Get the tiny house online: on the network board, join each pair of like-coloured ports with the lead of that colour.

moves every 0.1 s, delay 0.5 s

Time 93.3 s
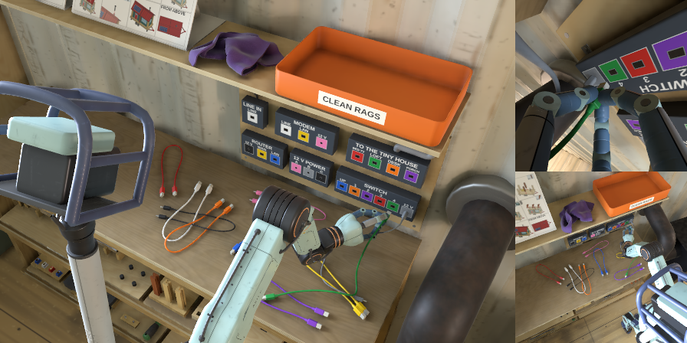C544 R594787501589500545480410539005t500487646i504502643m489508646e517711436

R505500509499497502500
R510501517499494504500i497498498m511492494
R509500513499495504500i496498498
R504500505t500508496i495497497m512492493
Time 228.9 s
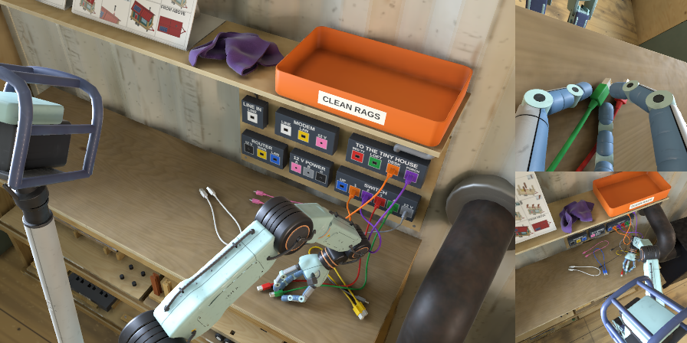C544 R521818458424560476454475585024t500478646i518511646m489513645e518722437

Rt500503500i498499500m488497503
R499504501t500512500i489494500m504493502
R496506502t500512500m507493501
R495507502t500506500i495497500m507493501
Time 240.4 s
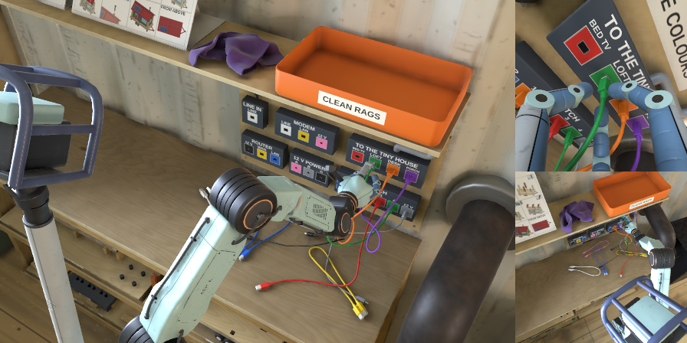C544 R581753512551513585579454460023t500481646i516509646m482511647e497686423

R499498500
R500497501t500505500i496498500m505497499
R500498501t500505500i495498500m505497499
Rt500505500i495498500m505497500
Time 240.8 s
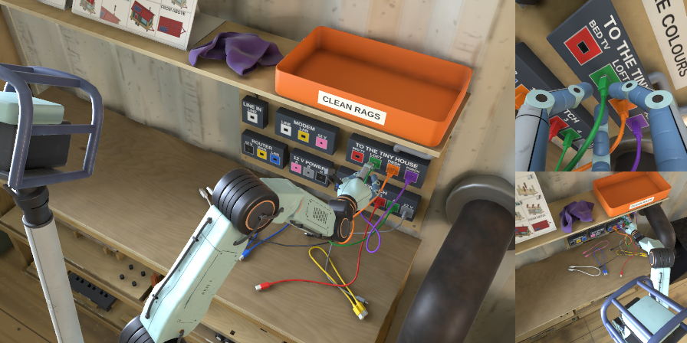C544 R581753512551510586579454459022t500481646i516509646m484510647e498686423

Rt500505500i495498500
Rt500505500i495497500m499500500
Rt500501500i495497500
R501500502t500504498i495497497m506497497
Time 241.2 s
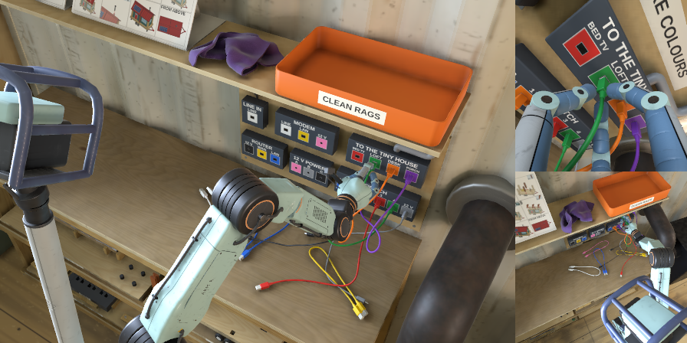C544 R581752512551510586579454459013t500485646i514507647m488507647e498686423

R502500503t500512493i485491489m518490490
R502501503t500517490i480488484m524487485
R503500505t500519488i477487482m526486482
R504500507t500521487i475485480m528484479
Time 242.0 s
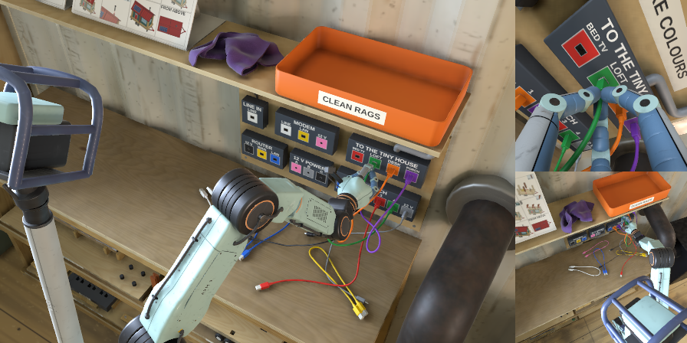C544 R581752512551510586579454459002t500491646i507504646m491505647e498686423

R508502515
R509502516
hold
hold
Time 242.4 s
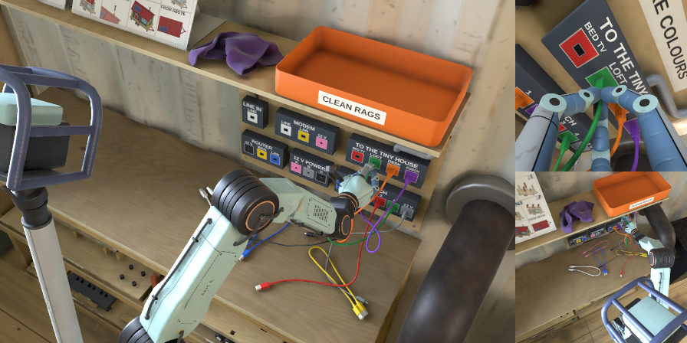C544 R582752513551510585579454459001t500492646i507504646m491505646e498687423

hold
hold
hold
hold
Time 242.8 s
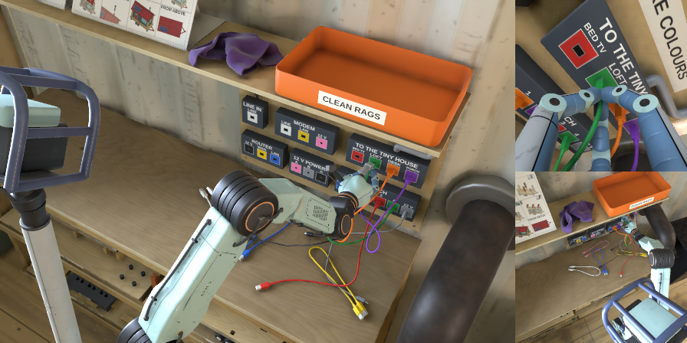C544 R582752513551510585578454458001t500492646i507503646m491505646e498687424

hold
R505501508t500523484i471484475m531482475
R501501501t500513491i482490485m520488485
R499501499t500496498i501501497m501499497
R498501497t500487501i512508501m490506501
R493498490500500501500t500486501i514509501m488507501
R487494481t500488502i513508502m488507502
R480493473499498499500t500496501i505503501m495503501
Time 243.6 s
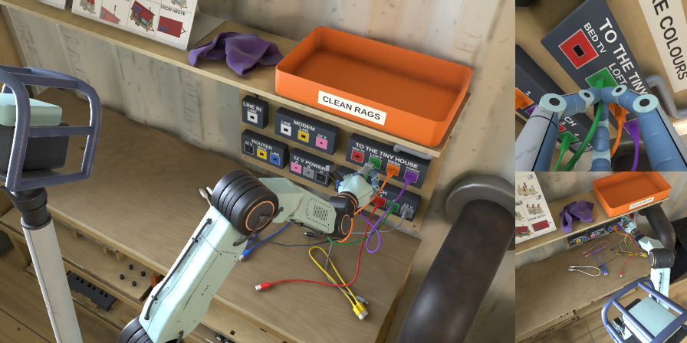C544 R582752513551510585579454458001t500492646i507503646m491505646e498687424

R473493467497496497500
R466496463494489494500t500501500
R462501463491482490500
R464509467490478489500
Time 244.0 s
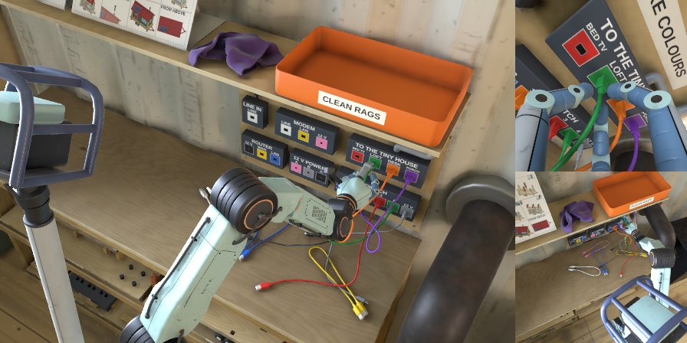C544 R579751510551510585579455459024t500479646i517510646m483510646e497685422

R469514474490476490500
R473517480491474492500
R476518484492474493500
R480519486492473493500
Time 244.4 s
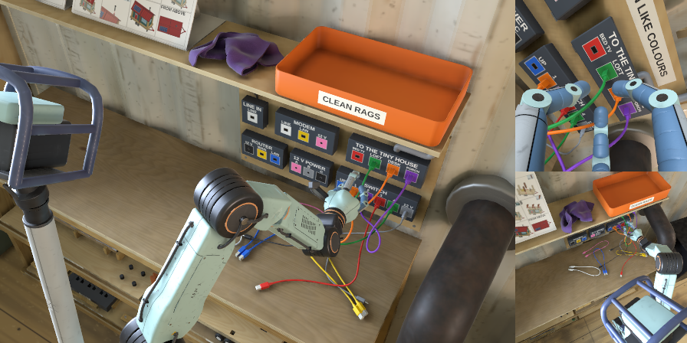C544 R566749495542513590580447471030t500477647i520511647m480511647e490677414

R482519488492473493500
R484520490493473493500
R485520491493473494500
R487518492493474494500
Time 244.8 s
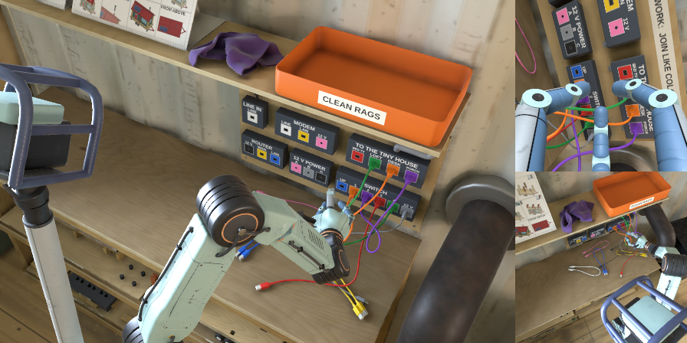C544 R552756485511522597575434507029t500477647i520511647m480511647e491676407

R488518493493473494500
R489518494493474494500
R489518495493474494500
R489518496492474494500
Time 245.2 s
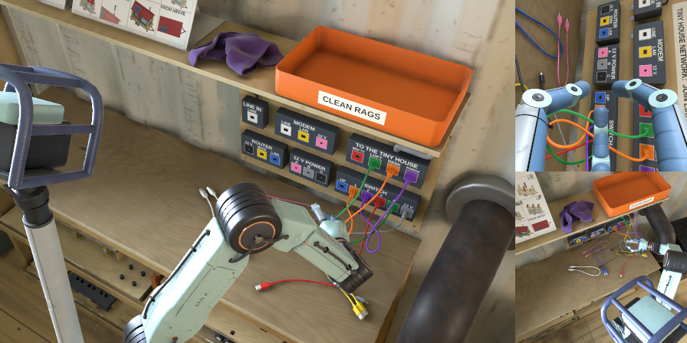C544 R543765480476534591558429541029t500477647i520511647m480511647e499680407

R489519496492475494500
R489519497491475495500
R489519497490474495500
R489520497490474496500
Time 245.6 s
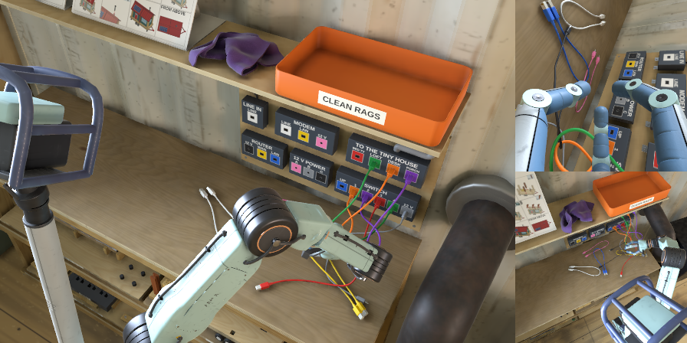C544 R537773476447546571529431566029t500477647i520511647m480511647e507687410

R488522497490475496500
R488523497489476497500
R487524497488476497500
R486528496487476498500
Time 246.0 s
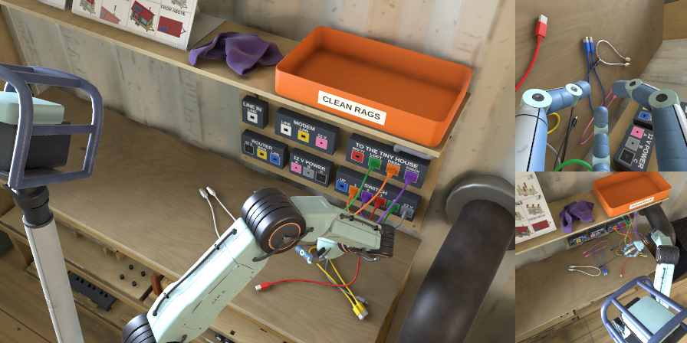C544 R532782473430559540495440580029t500477647i520511647m480511647e511694417

R485530496487477499500
R486529496491485500500
R488525496496493500500
R493515496
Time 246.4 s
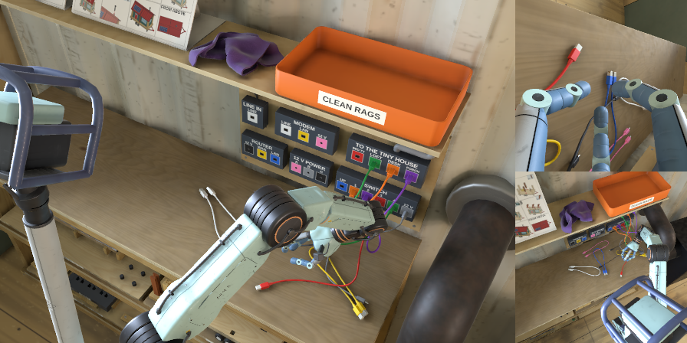C544 R527791470425566502462454580029t500477647i520511647m480511647e513703428

hold
hold
R500500501499500500500
hold
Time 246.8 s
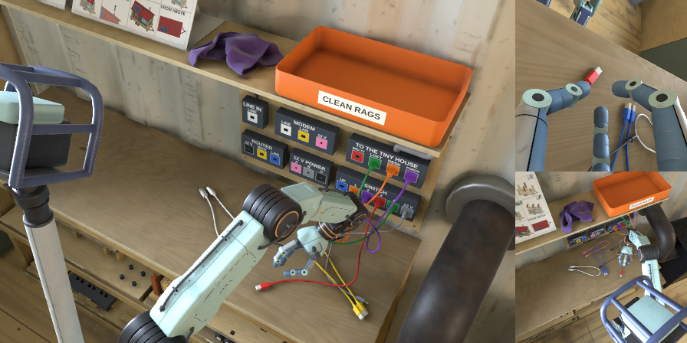C544 R521804468429565472440467573029t500477647i520511647m480511647e511713439

hold
R491509500498500506500t500498500i501501500m499501500
R483518500497499511500
R480522496497499508500
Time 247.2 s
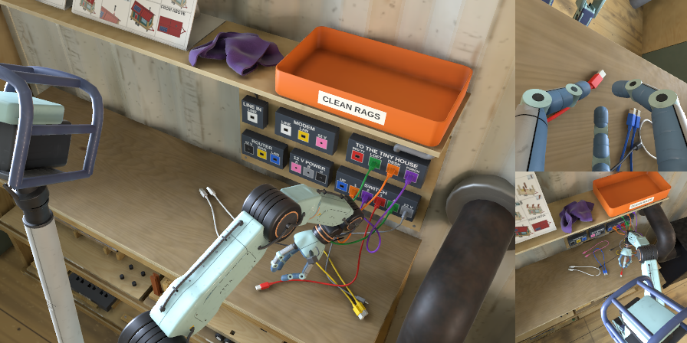C544 R520806467430565471439467572029t500477647i520511647m480511647e511715440

R480521493
R486516493
R494511497
R498506499
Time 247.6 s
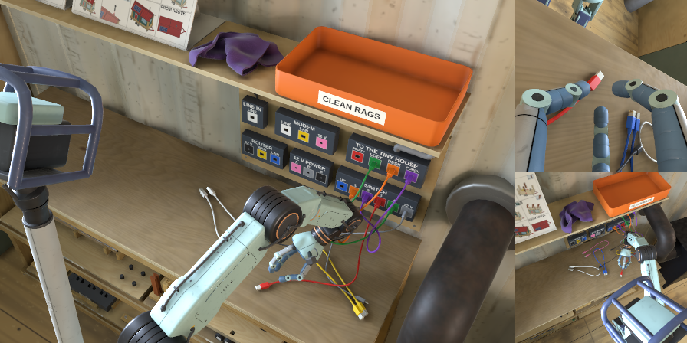C544 R517809467426560469441465573031t500477647i520512647m480512647e512717441

hold
hold
R499501499t500505500i496498500m502496501
Rt500512500i490494500m508493500
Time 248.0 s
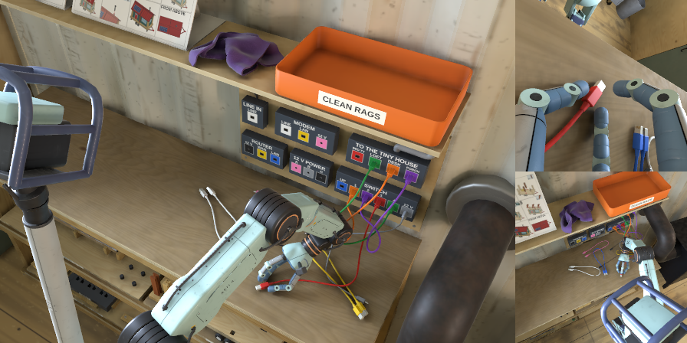C544 R510817465424556467442464573032t500475647i521512647m479512647e512722444

R499502499t500512500i490494500m509493500
R500503500t500502499i498498499m501497499
R500502500t500503498i495497497m505496497
R500502500t500506496i493496495m507493495
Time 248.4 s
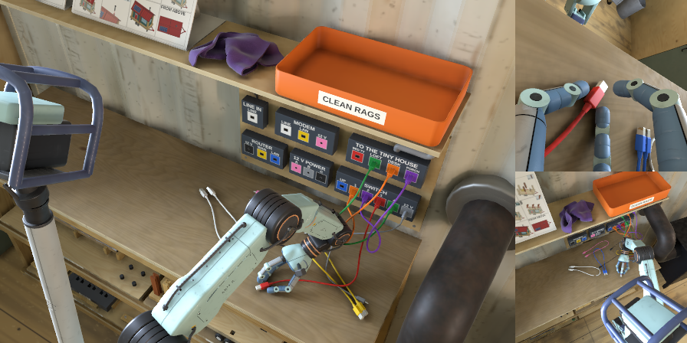C544 R510818465424556467442464573031t500476646i521512647m482513646e512722444

Ri492496495m508492495
Rt500507496i493496496m508491495
R500498500t500507497
R500496500m507490495
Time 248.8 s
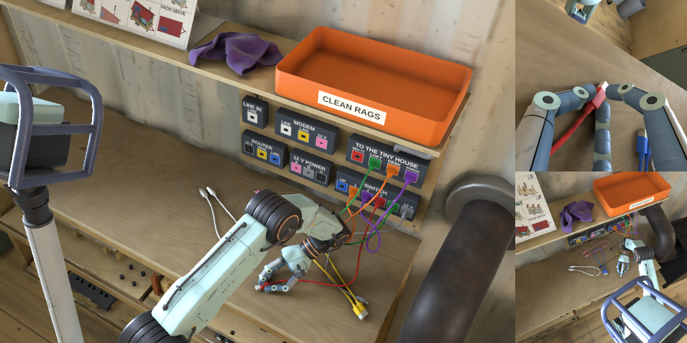C544 R510818465424556467442464573014t500485646i513507646m488509646e512723444

Rt500507497
Rt500504498i503502502m502492497
R500499500t500503498i505503503m500493498
Rt500502499i506503503m499494499
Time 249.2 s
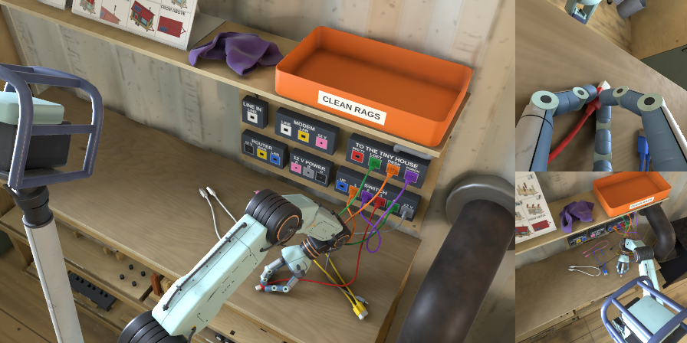C544 R510819465424556467442464573006t500486645i505503641m490509645e512723444

hold
Rm502495498
Rm503496498
R502495502t500505498i499500499m505495497
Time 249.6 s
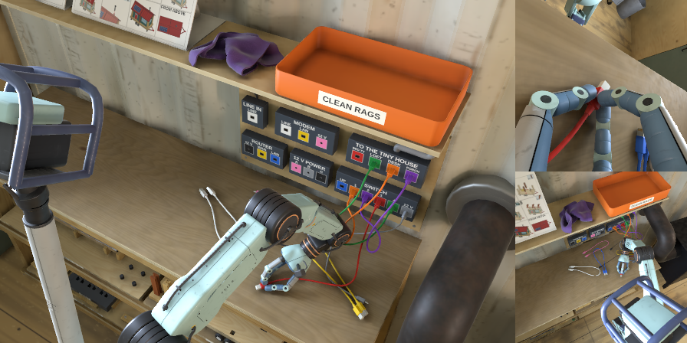C544 R510818465424556467442464573007t500485646i505503641m489509645e512722444

R505486504
R510477507502503498500i498499499
R514471510504510496500m505495497
R516468511506516493500
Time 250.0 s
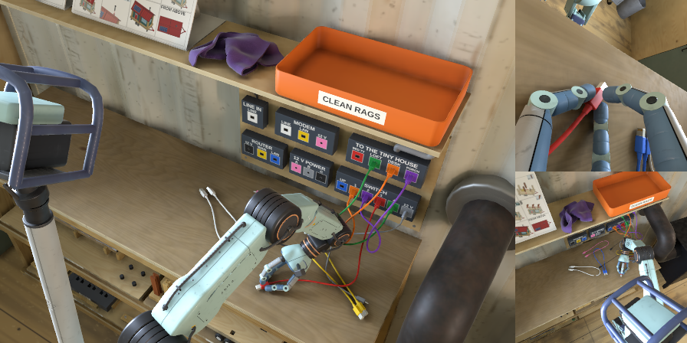C544 R510818465424556467442464573012t500484646i510505644m487507646e512722444

R516470510507521492500
R517473510507524492500
R516476510506524492500
R515478510505525493500
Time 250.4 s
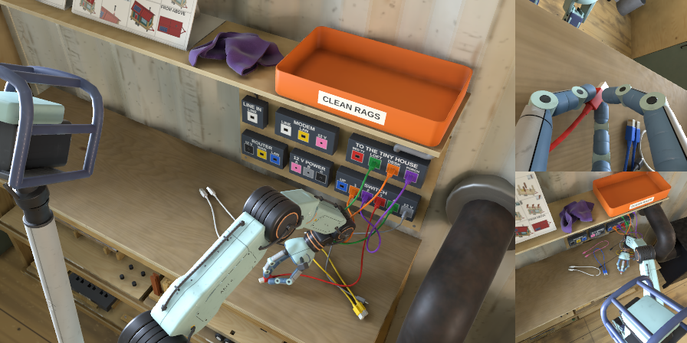C544 R513810467424558471444464575011t500485646i508505643m487508646e511719443

R514480510505525494500
R514481509504525495500
R514481509503525496500
R514482510503526497500
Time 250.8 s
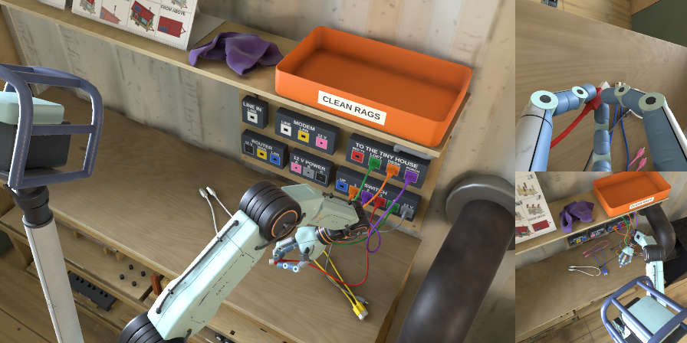C544 R520798473427568502466461586010t500485646i508504643m488508646e510705433

R514482510504526497500
R513483510503525498500
R513483511503526499500
R514483512503526499500
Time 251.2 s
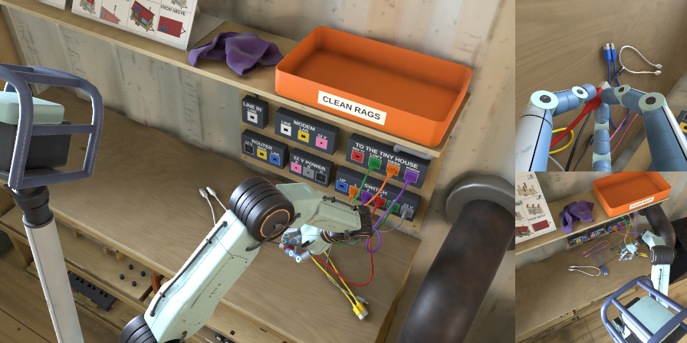C544 R526789478440573532496457590010t500485646i508504643m488508646e506693423

R514483511503526499500
R514483512503526500500
R515482513504526501500m504494497
R516482514504526502500
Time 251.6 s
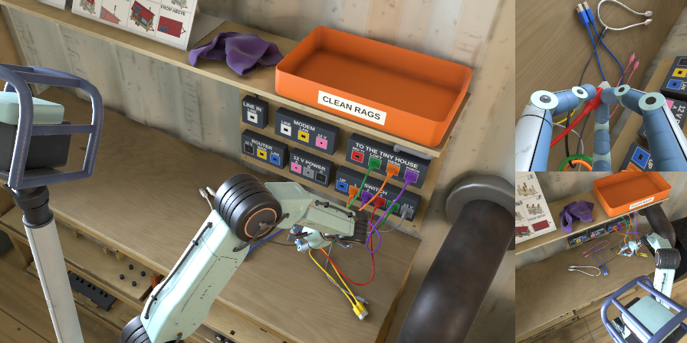C544 R533782483460573556529452583010t500485646i508504643m488508646e499684417

R516482515505525502500t500506498i499499500m506493497
R516482516505525503500t500505498i499500500m505493497
R517481517506525504500t500507497i498499499m506492496
R519480519507525504500t500508496i497498498m508491494
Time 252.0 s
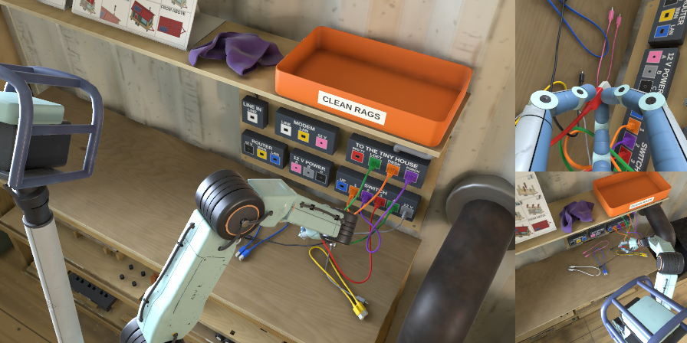C544 R540774489485570570558449563010t500485646i508504643m488508646e491677413

R521480520507525505500t500509496i495497498m509490494
R523480523508524505500t500510495i495497497m511489493
R525479528509523506500t500511494i495497497m512488492
R526480530508520506500
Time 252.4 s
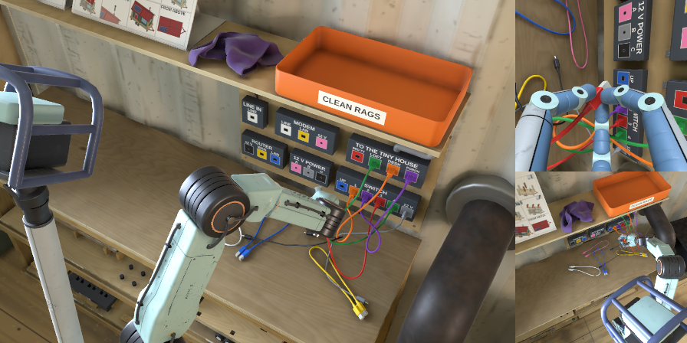C544 R548766496510564576579448533009t500485646i507504643m488508646e484674411

R524483529506514504500
R521488526504507501500i498499499
R516493521502503500500
R510497514
